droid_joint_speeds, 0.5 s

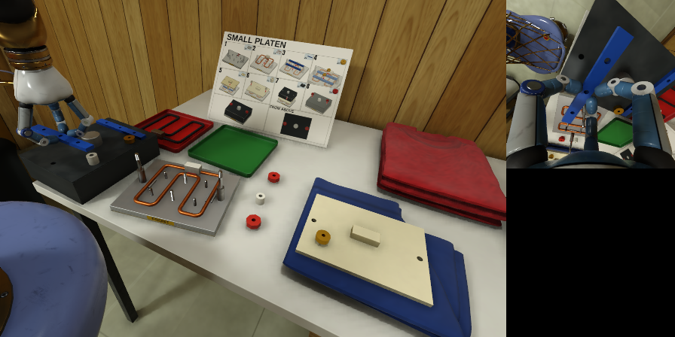R joints -23 31 21 116 -19 35 57, 376 270 118, 1 1 -100, 100 0 1, 18, tips 0 -21 132, 12 9 131, -12 9 130. Torso joints 579. Camera 109 -271 416, 74 30 -60, 42 -90 7

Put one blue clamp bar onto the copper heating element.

[0.57, -0.08, 0.02, 0.08, 0.03, 0.00, -0.71, 0.98, 0.000, 0.000, 0.000, 0.000, -0.002, 0.002, -0.001, -0.002, 0.000, 0.000]
